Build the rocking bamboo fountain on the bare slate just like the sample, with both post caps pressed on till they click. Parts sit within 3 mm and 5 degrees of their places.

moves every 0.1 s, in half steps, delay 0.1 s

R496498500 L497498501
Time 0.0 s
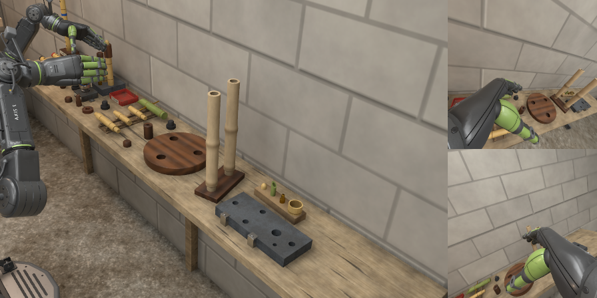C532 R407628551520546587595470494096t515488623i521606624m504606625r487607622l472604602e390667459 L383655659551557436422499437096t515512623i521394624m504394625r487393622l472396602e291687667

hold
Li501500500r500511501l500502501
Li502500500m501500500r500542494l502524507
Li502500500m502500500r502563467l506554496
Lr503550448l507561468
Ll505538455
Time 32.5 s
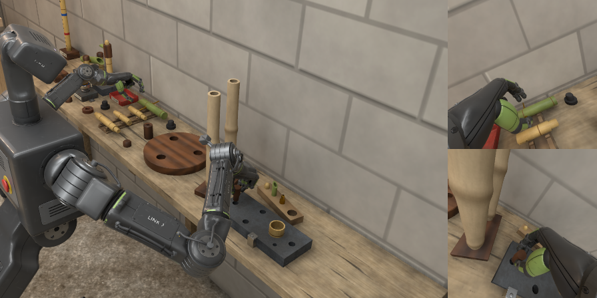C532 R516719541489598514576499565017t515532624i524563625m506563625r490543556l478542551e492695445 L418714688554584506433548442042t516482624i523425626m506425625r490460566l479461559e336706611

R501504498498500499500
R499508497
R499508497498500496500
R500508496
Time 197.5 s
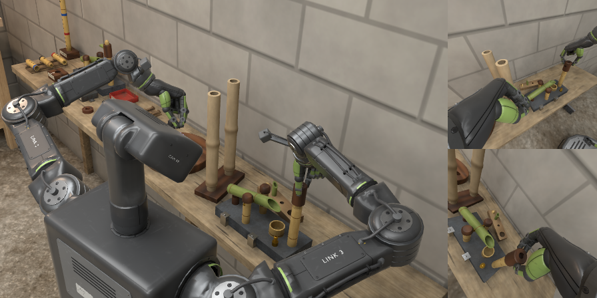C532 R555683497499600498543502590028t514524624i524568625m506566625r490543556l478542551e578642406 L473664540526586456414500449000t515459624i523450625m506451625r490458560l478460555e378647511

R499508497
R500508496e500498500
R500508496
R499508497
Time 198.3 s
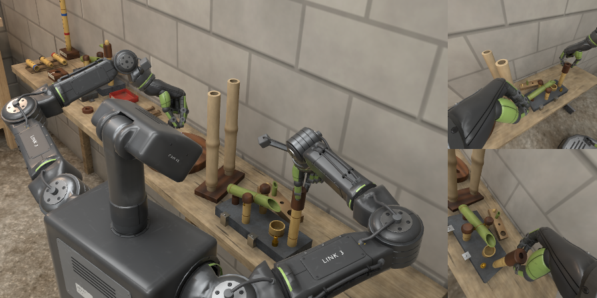C532 R555686496499600498543502590028t514524624i524568625m506566625r490543556l478542551e579643405 L473664540526586456414500449000t515459624i523450625m506451625r490458560l478460555e378646511

R501498498t500499500i500499500m500499500 L503486451502490504500t500507501i502489502m501490501r500500502l500500502e484510488
Rt500498500i500502500m500502500 L505480424503484506500t500516500i501482500m500485500r500499503
R500494496t500497500i500505500m500505500 L513472408505480508500t500519500i500484501m500482500r500499503
Rt500493500i500509500m500511500r500499502l500499501 L528476398506476510500i499487499m500486500r500500502l500500502
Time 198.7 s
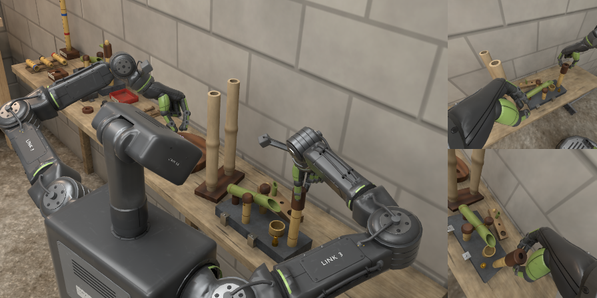C532 R555686497499600498543502590033t514521624i524570626m506568625r490543556l478542551e578644406 L473661529527588460419498442015t515469625i525437626m506439625r490458563l478460557e375648509

R501494498t501494500m500509500r500497503l500500503 L542478397507472511500
R501480498t501497500i500504500m500505500r500498506l500499503 L561486413507468511500r500501501
R501464498r500499504l501497504 L575496435506466513500l501501501e570418516
R501450498l501498505 L587510470506466513500r500501501e593410516
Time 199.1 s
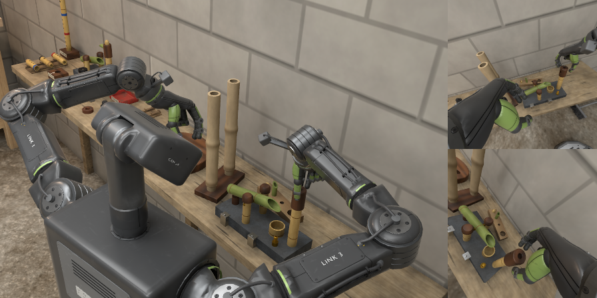C532 R555683496499600498543502590046t515516624i524577625m506577625r490540560l478541554e578643406 L483658511527592472434496425036t515479624i524428625m506428625r490459564l478460558e379641509

R504446493r500500502 L594524502506466513500r500501501
R513448478r500500502 L592536529506470510500
R527456458r500500502l500500502 L585544548507474509500l500500501
R540466436r500500502 L577548559507476509500e595482512
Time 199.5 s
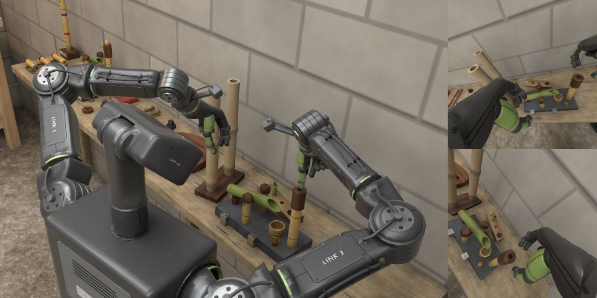C532 R557673494499600498543502590046t515516624i524577625m506577625r490540563l479539559e578639404 L503664513524595482453495412036t515479624i524428625m506428625r490460566l479461559e401624513

R550476420r500500502 L569550564506478506500e587494510
R555482411499500502500r500500502 L564552568504480505500e582506511
R556484413 L559556572504482505500e579518512
R554486416 L553558575504484505500e576524510
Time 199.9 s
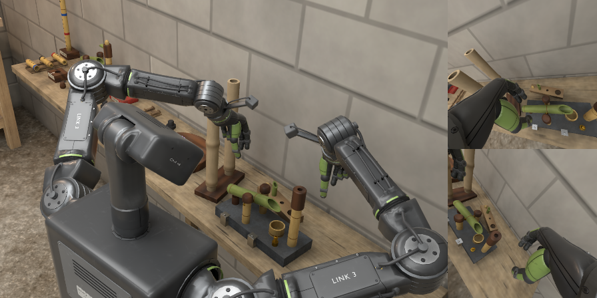C532 R570668474499600498543502590046t515516624i524577625m506577625r490540566l478539560e583640383 L520677529520597490468496405036t515479624i524428625m506428625r490460566l478461560e424624516

R553488418 L547564577504486505500e574532509
R554486416 L546566579504486505500
R552486417 L543568577504486505500
R547486425 L540572575505486503500
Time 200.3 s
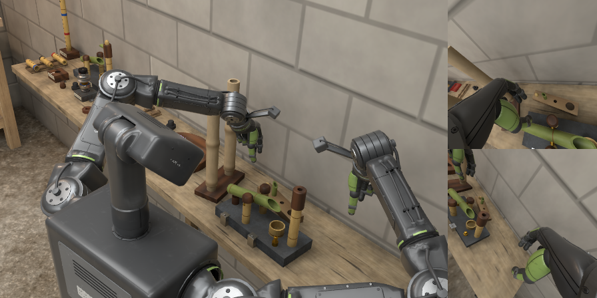C532 R580666459499600498543502590046t515516624i524577625m506577625r490540566l478539560e584644369 L529689543517598493477498403036t515479624i524428625m506428625r490460566l478461560e436629517

R538488439 L536576572503488502500
R529488455 L532582568502488504500e570562495
R518492469 L528586563502488504500e567564489
R507494483 L523586548503490502500e561564487
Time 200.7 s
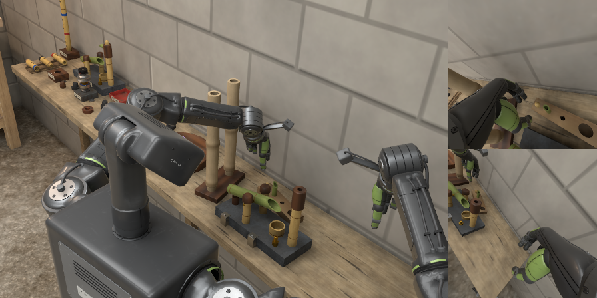C532 R588664447499600498543503590046t515516624i524577625m506577625r490540566l478539560e582647357 L538706558514599497486499401036t515479624i524428625m506428625r490460566l478461560e451641517

L516580532e542570492
L506562517503496499500e523560497
L500542507
L499520502
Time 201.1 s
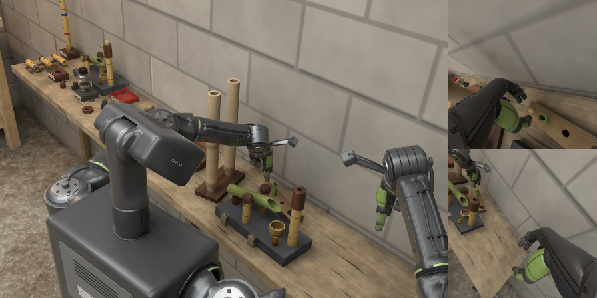C532 R589664445498600498543503590046t515516624i524577625m506577625r490540566l478539560e582648356 L542721564514599499490500401036t515479624i524428625m506428625r490460566l478461560e461654515

hold
hold
hold
hold
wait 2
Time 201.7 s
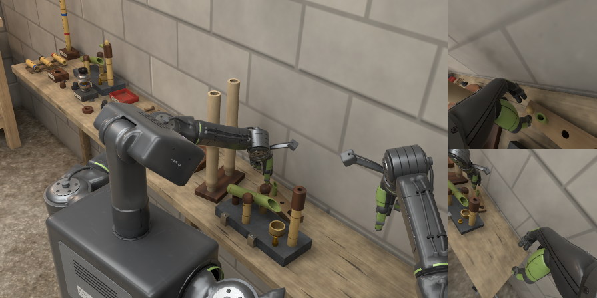C532 R589664445499600498543503590046t515516624i524577625m506577625r490540566l478539560e582648356 L542723564514599499490501401036t515479624i524428625m506428625r490460566l478461560e462656514

R495498501 L493498500
R494498503
L495498501
hold
hold
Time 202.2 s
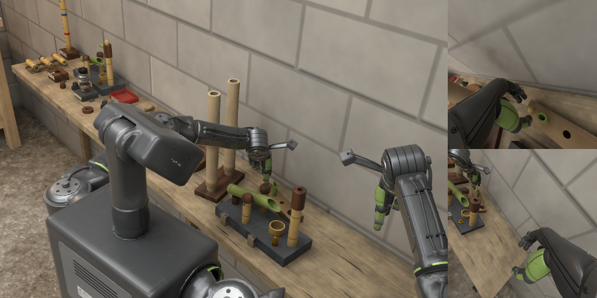C532 R589664446499600498543503590046t515516624i524577625m506577625r490540566l478539560e582648356 L542723564514599499490501401036t515479624i524428625m506428625r490460566l478461560e461656515

L498500499t500499500i500501500m500502500
L500510500t500495500i500505500m500505500
L500524500497500501500m500505500
L502532501t500496500i500505500m500505500
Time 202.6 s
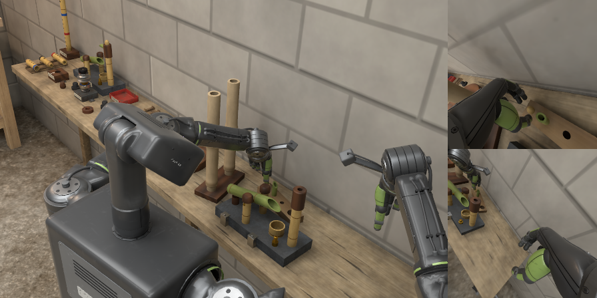C532 R589664446499600498543503590046t515516624i524577625m506577625r490540566l478539560e582648356 L542725564514599499490500401030t515476624i524431625m506431626r490460566l478461560e461657515

L502532501t500496500i500505500m500506500
L501522498t500496500i500505500m500505500
R496496500 L498510499t500496500i500506500m500506500
L498502499t500496500i500506500m500506500
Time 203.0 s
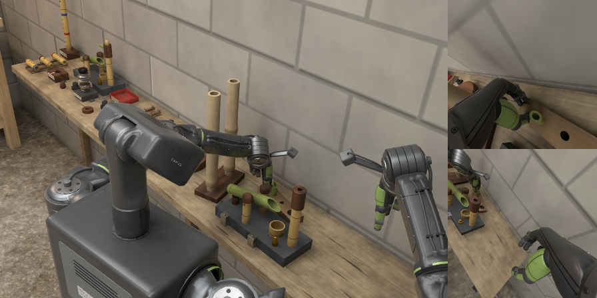C532 R589664446498600498543503590046t515516624i524577625m506577625r490540566l478539560e582648356 L543731564514599498490499401019t515471624i524437626m506438625r490460566l478461560e464662514

L497502498t500496500i500506500m500505500
Lt499500500i500506500m500505500
Lt500497499i499502499m500502499
Lt501490497i499503498m500503498r500500499l501500498
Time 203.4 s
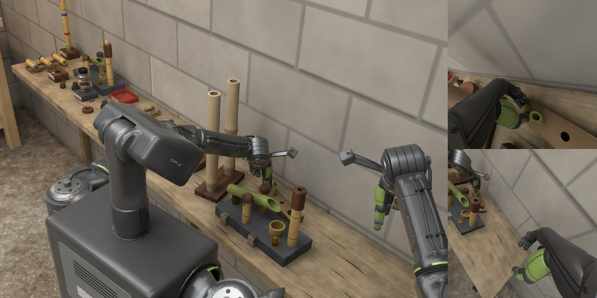C532 R589664446499600498543503590046t515516624i524577625m506577625r490540566l478539560e582648356 L543731564514599498490500401013t515471625i524442626m506443626r490460566l478461560e464662513

Lt502484495i498505497m499505497r500500497
Li499506498l501500497
Lt501486496i499507498m500506498r500500497
Lr500500497l501500497
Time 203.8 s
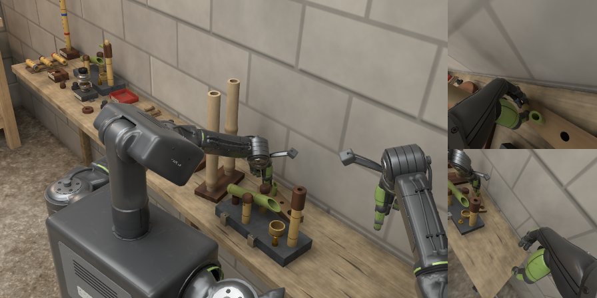C532 R589664446499600498543503590046t515516624i524577625m506577625r490540566l478539560e582648356 L543731564514599498490500401011t516468624i524441625m506442625r490460563l479461557e464662513

Li498508497r500500497
L498498499r500500497l500500498
L498482499m499506497r500499497l500500498
L498460499
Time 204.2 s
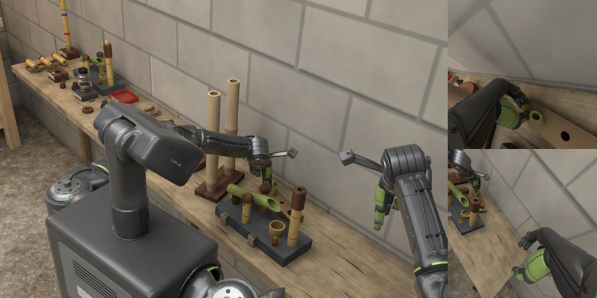C532 R589664446499600498543503590046t515516624i524577625m506577625r490540566l478539560e582648356 L543731564513599498490499401011t515468624i524441625m507442625r490460560l479460554e464662513

L498434496500502500500r500499498l500499498
L498420492500504500500e489454503
L499406486498508499500e486448504
L503400476497514501500r499499499l500499499e486446501
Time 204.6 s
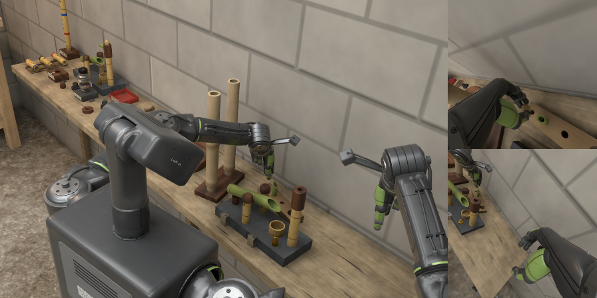C532 R589664446499600498543503590046t515516624i524577625m506577625r490540566l478539560e582648356 L543717563513599498488500401011t515468624i524441625m506443625r490459557l479460552e462655514

L507402465495518501500e488450497
L509404454495520501500e487450495
L510412441496520500500r500498499l500499499
L511418430496522500500
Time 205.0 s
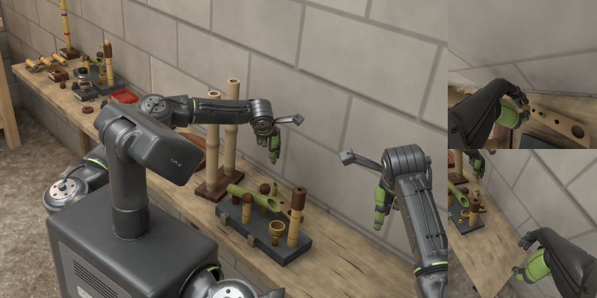C532 R589664446498600498543503590046t515516624i524577625m506577625r490540566l478539560e582648356 L545697555512599493475496403011t515468624i524441625m506443625r490458556l478459552e458644514

L513430424496524500500
L514438418497526501500
L515446411498526499500
L514452406498526499500e495468488
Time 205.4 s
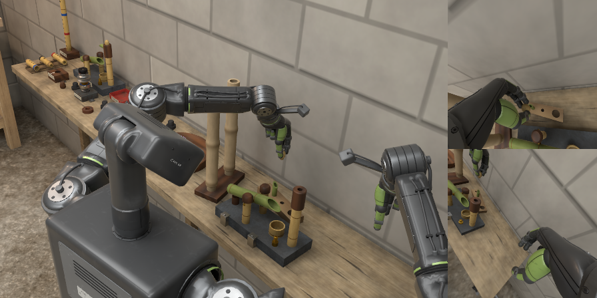C532 R589664446498600498543503590046t515516624i524577625m506577625r490540566l478539560e582648356 L548683538510599489458495409011t515468624i524441625m506443625r490457556l478458551e455635513

L513460403498526499500e498470487
L514464401499528497500e505476487
L514474401499528497500e505482487
L514480401502530497500
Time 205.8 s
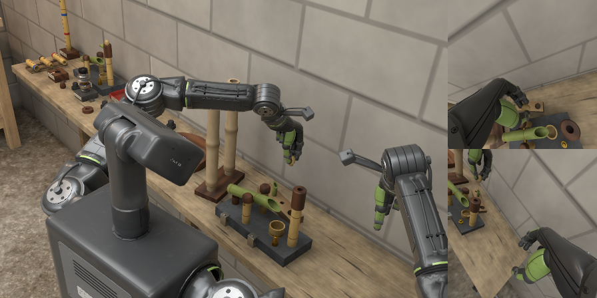C532 R589664446498600498543503590046t515516624i524577625m506577625r490540566l478539560e582647356 L551675517509599487441495420011t515468624i524441625m506443625r490457556l478458551e454629510

L512488409504528498500
L510496424504524498500
L505506447501518498500
L501512470501512498500
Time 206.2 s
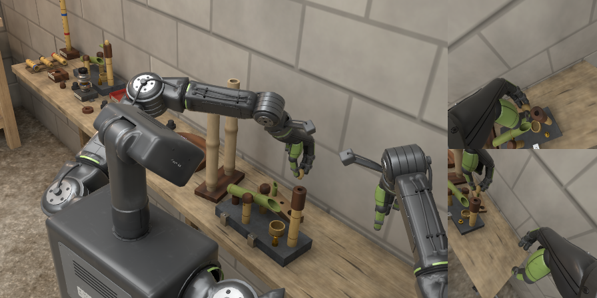C532 R589664446498600498543503590046t515516624i524577625m506577625r490540566l478539560e582648356 L554673499508599488426498432011t515468624i524441625m506443625r490457556l478458551e456627508

L499510490
hold
Lt500487496m500505498
L497498498
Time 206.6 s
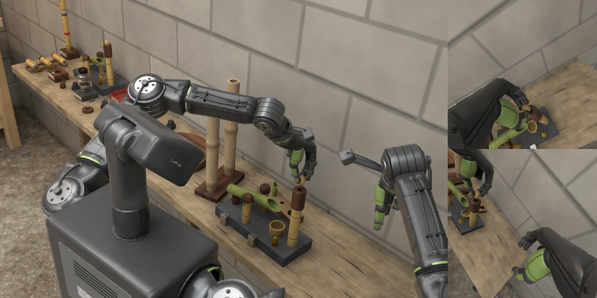C532 R589664446499600498543503590046t515516624i524577625m506577625r490540566l478539560e582648357 L555675497508599488424498435011t515468624i524441625m506443625r490457556l478458551e457627508

hold
hold
hold
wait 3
L497502498504500500500
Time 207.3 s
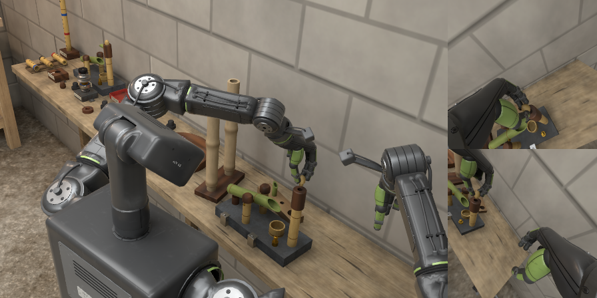C532 R589664446499600498543503590046t515516624i524577625m506577625r490540566l478539560e582648357 L554675496508599488424498435011t515468624i524442625m506442625r490457556l478458551e457627508

L497506498506500501500
L497506498507500500500
L496506500507500500500
L496506500506500501500
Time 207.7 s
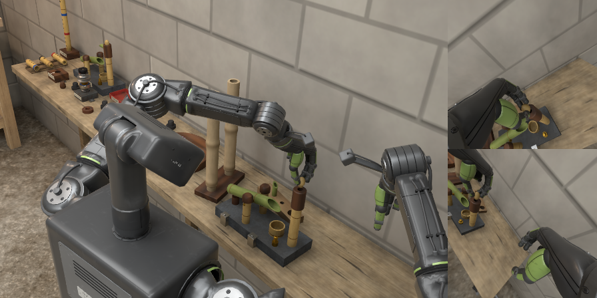C532 R589664446499600498543503590046t515516624i524577625m506577625r490540566l478539560e582648357 L554677496508599493424501435011t515468624i524442625m506442625r490457556l478458551e457627508

L497506498506500501500
L497508498
L497510498
L497510501
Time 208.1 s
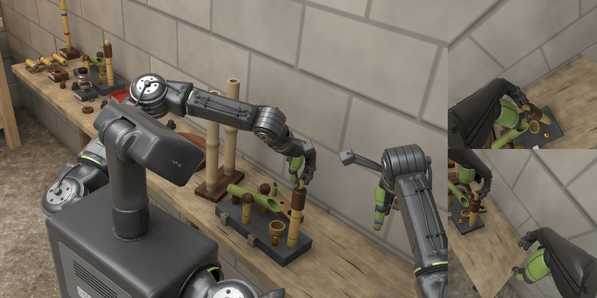C532 R589664446499600498543503590046t515516624i524577625m506577625r490540566l478539560e582648357 L554679496507600496424503435011t515468624i524442625m506442625r490457556l478458551e458627507

L497508501
L497508501e501498498
L496506500
L497502498
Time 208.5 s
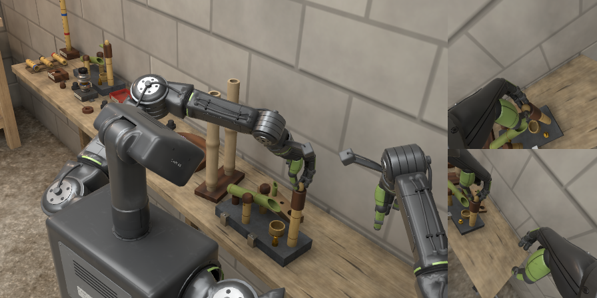C532 R589664446499600498543503590046t515516624i524577625m506577625r490540566l478539560e582648357 L554681496507600496424503435011t515468624i524442625m506442625r490457556l478458551e458627507

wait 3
L497498501t501490497i499506498m500504498
Lt500497499i500502499m500502499
L498496499t500501500i500499500m500499500
Lt500503500i500497500m500497500
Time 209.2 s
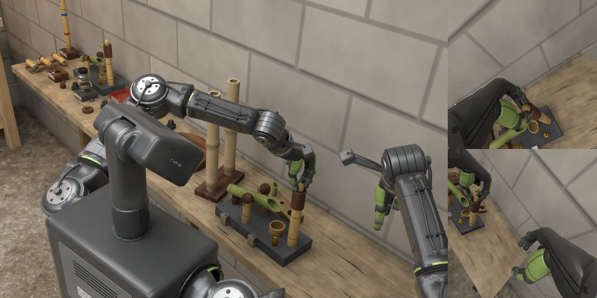C532 R589664446498600498543503590046t515516624i524577625m506577625r490540566l478539560e582648357 L554681496507600496424503435012t514469624i524441625m506442625r490457556l478458551e458627507

Lt500505500i500495500m500495500
L496492500t500512500i500486500m500485500r500502504l500502503
L495478501t500508500i500489500m500488500r500501503l501503505
L492462505r500502507l500501503
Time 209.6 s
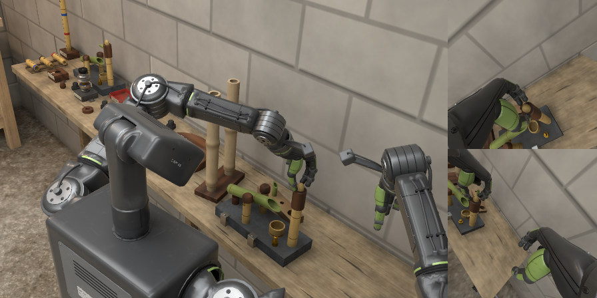C532 R589664446498600498543503590046t515516624i524577625m506577625r490540566l478539560e582648357 L554680496507600496424503435031t514477624i524431625m506432625r490458558l478459552e458627507

L491450507t501500500r500501504l501501505
L491448511r500500504
L490474533500496500500r500500502l501501504
L489512558501492503500r500500502
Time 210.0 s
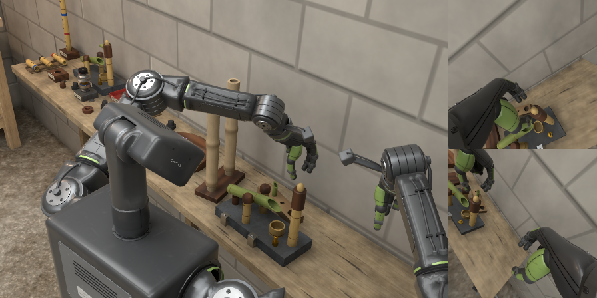C532 R589664446499600498543503590046t515516624i524577625m506577625r490540566l478539560e582648357 L553671498507600496424503435036t515479624i524427625m506427625r490459563l479461558e456624507

L489544577502490504500e495524516
L491558583502490504500r500501501e496530519
L489564582501492503500r500501501e495536520
L489564582501492503500
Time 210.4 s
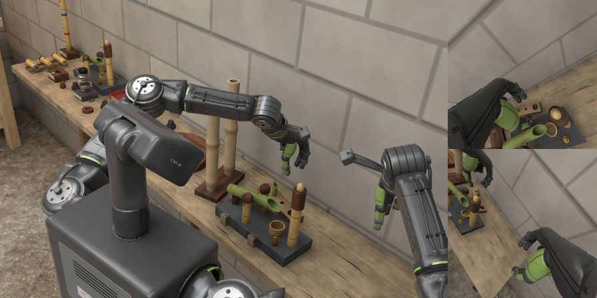C532 R589664446499600498543503590046t515516624i524577625m506577625r490540566l478539560e582648357 L552681515505600497429501430036t515479624i524427625m506427625r490460565l479461559e455629510

L488564583502492501500
L488562583503492502500
L489564582503492502500
L491564583501492503500
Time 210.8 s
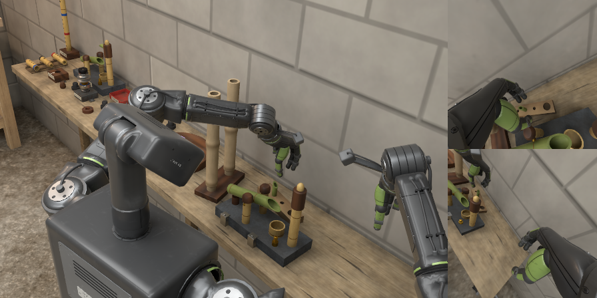C532 R589664446499600498543503590046t515516624i524577625m506577625r490540566l478539560e582648356 L550697535502600499434501425036t515479624i524427625m506427625r490460566l479461559e454640515

L490564580501492503500e513544505
L490566576503492502500e520546502
L491566562503492502500e517546499
L492562544502494501500e518540497
